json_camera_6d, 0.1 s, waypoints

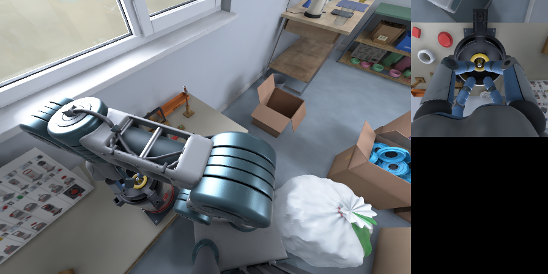R -236 119 462, 0 54 84, -100 5 -4, 34, tips 0 -26 158, 27 0 158, 0 26 157, -27 0 157. Base. Camera 785, 0 -54 -84
{"arm": {"position": [-0.236, 0.119, 0.462], "rotation": [0.065, 0.840, -0.538, -0.998, 0.054, -0.036], "gripper": 0.034, "thumb": [0.000, -0.026, 0.158], "index": [0.027, 0.000, 0.158], "middle": [0.000, 0.026, 0.157], "ring": [-0.027, 0.000, 0.157]}, "base": [0.000, 0.000, 0.000]}

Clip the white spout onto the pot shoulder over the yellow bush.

{"arm": {"position": [-0.218, 0.076, 0.480], "rotation": [-0.052, 0.841, -0.538, -0.999, -0.044, 0.027], "gripper": 0.033, "thumb": [0.000, -0.027, 0.157], "index": [0.026, 0.000, 0.157], "middle": [0.000, 0.026, 0.157], "ring": [-0.027, 0.000, 0.157]}, "base": [0.000, 0.000, 0.000]}
